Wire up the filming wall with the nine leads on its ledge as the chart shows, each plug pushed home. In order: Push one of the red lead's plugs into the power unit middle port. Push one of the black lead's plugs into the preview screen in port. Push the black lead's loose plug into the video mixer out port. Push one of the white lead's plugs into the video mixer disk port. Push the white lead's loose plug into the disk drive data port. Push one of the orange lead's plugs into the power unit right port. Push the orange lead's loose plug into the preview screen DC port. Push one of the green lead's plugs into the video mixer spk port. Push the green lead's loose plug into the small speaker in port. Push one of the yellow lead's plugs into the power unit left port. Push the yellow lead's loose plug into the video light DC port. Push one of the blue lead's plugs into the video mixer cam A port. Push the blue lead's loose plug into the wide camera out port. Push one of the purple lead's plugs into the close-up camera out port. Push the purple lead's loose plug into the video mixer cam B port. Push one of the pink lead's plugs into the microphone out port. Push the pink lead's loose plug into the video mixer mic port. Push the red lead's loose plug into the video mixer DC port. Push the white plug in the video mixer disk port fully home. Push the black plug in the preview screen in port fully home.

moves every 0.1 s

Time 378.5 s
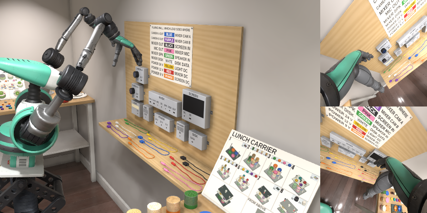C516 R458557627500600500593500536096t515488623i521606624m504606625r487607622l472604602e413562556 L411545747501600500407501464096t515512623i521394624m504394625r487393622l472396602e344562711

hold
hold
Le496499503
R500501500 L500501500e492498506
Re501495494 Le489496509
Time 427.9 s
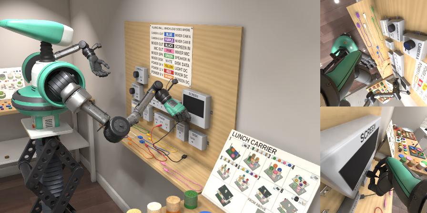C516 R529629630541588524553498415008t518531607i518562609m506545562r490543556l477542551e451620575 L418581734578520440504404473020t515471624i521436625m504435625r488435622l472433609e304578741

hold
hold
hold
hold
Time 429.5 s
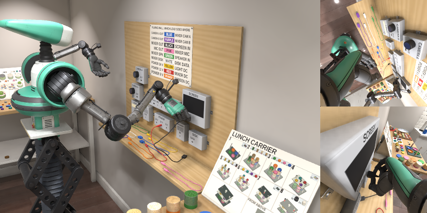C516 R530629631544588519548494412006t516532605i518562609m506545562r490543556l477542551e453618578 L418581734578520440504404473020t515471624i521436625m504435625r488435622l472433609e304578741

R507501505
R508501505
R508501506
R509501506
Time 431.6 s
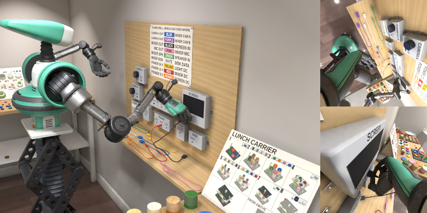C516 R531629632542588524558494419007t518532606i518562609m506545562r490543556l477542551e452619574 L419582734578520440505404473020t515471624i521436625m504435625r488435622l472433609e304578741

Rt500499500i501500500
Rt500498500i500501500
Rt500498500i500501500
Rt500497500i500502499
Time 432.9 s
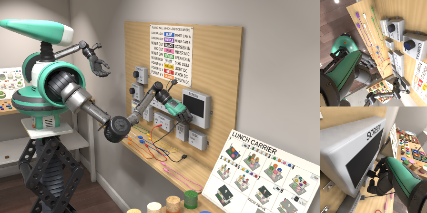C516 R530629632542588524558494419017t518525606i517569608m506544574r490541564l478540558e452619574 L419581734578520440505404473020t515471624i521436625m504435625r488435622l472433609e304578741

R494493497r500500502l501499501
R488487494500499500500
R479482488500496500500
R471480483501492500500
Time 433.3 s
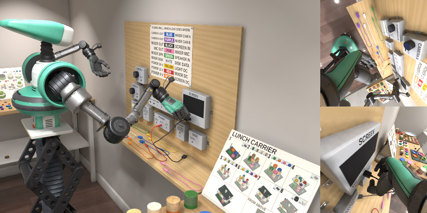C516 R527625630541588524559494420017t518525606i517569608m506544574r490540566l479539559e451619570 L419582734578520440505404473020t515471624i521436625m504435625r488435622l472433609e304578741

R466482480502490500500e489500463
R466487480502490500500e486499462
R469497481501490501500
R474505485501492501500
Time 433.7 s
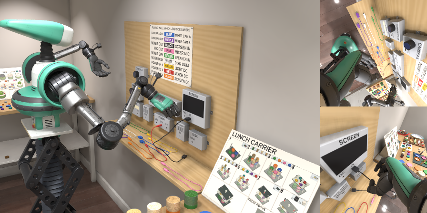C516 R512619621537587533571496430017t518525606i517569608m506544574r490540566l479539559e445619554 L419581734578520440504404473020t515471624i521436625m504435625r488435622l472433609e304578741

R485507491501495501500
R495503497
hold
hold
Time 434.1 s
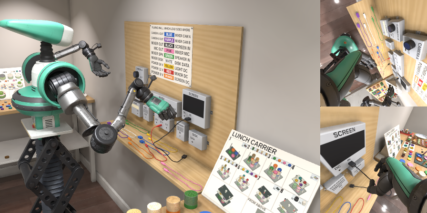C516 R508621619535587535574497433017t517525606i517569608m506544574r490540566l479539559e442620549 L419581734578520440504404473020t515471624i521436625m504435625r488435622l472433609e304578741

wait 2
R500499499
hold
R500500499
hold
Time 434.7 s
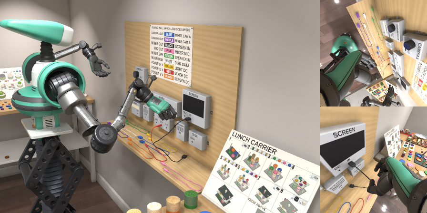C516 R508621618535587535574497433017t517525606i517569608m506544574r490540566l479539559e442620549 L419581734578520440504404473020t515471624i521436625m504435625r488435622l472433609e304578741

hold
hold
B500502500
B500509500
B500519500
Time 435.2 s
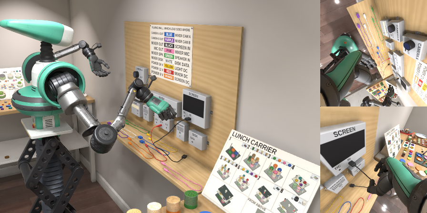C516 R507621619535587536574498433017t517525606i517569608m506544574r490540566l479539559e441620551 L418581735578521440505404473020t515471624i521436625m504435625r488435622l472433609e303578742

B500529500
B500537500
B500544500
B500549500
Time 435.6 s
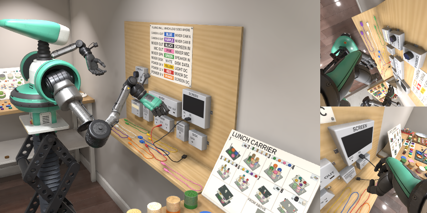C516 R498621634535587535574497433017t517525606i517569608m506544574r490540566l479539559e433620563 L409582750578520440505404473020t515471624i521436625m504435625r488435622l472433609e296578755

B500551500
B500551500
B500550500
B500546500
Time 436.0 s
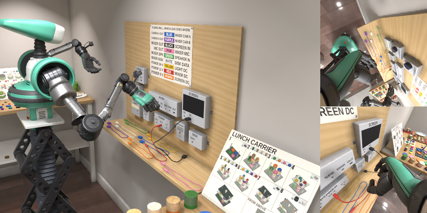C516 R487621653535587535574497433017t517525606i517569608m506544574r490540566l479539559e422620582 L398582769578520440504404473020t515471624i521436625m504435625r488435622l472433609e285578773

B500540500
B500532500
B500523500
B500513500
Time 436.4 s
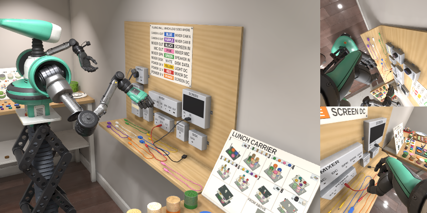C516 R480621664535587535574497433017t517525606i517569608m506544574r490540566l479539559e415620594 L391582780578520440504404474020t515471624i521436625m504435625r488435622l472433609e278578785

hold
hold
hold
hold
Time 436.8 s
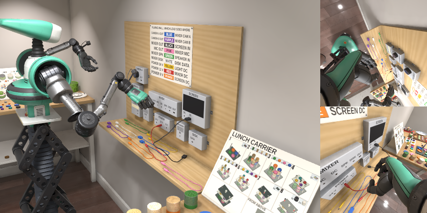C516 R481621663535587535574498433017t517525606i517569608m506544574r490540566l479539559e414620595 L392581779578520440505404473020t515471624i521436625m504435625r488435622l472433609e277578786

hold
hold
hold
R501500499
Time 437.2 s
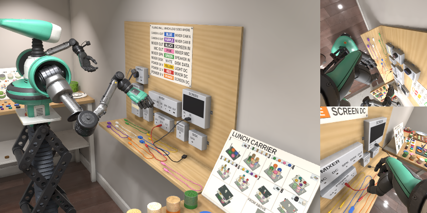C516 R481621664535587535574497433017t517525606i517569608m506544574r490540566l479539559e414620595 L391582779578520440504404473020t515471624i521436625m504435625r488435622l472433609e277578786

hold
hold
R507511493500499500500
R515523484500498500500
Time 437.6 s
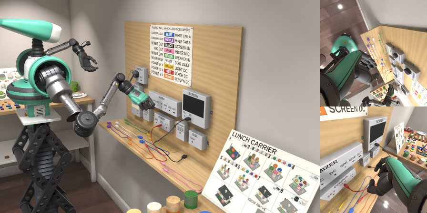C516 R483624662535587535575497433017t517525606i517569608m506544574r490540566l479539559e414620593 L391582779578520440504404473020t515471624i521436625m504435625r488435622l472433609e277578786

R521532477501497500500
R524536474501496500500
R526538472501496500500
R526538473501496499500e486496483
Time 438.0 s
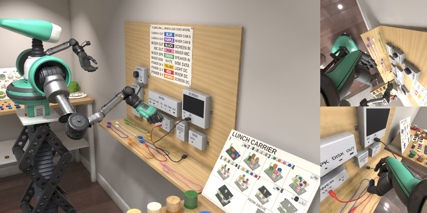C516 R493639651532586539578499438017t517525606i517569608m506544574r490540566l479539559e406620585 L391581779578520440504404473020t515471624i521436625m504435625r488435622l472433609e277578786

R526538473501496499500e490496487
R526539473500497500500e492498492
R526538473500497500500e495499496
R526538474501497499500e498500500
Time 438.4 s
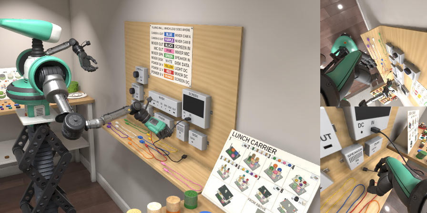C516 R503654642530586540581499441017t517525606i517569608m506544574r490540566l479539559e403618581 L391581779578520440504404473020t515471624i521436625m504435625r488435622l472433609e277578786

R527538479501497499500
R528535487501496500500
R528531497500497500500
R527526505500498499500
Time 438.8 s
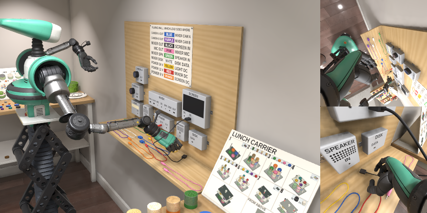C516 R516670636528586543584500446017t517525606i517569608m506544574r490540566l479539559e407620586 L391581779578520440505404473020t515471624i521436625m504435625r488435622l472433609e277578786

R525522511500498499500
R524520513501498500500
R522518513501498500500
R519515512
